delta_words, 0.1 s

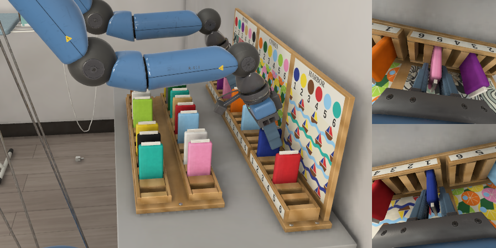R 223 489 925, 42 91 7, -16 0 99, 27. L 165 490 1284, 41 91 7, -16 0 99, 27. Base. Camera 1412, 1 44 90, 100 -3 0

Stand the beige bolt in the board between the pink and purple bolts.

R left 13 up 12 near 2 tipaway 0 open 8 L left 10 up 13 near 2 B500500500
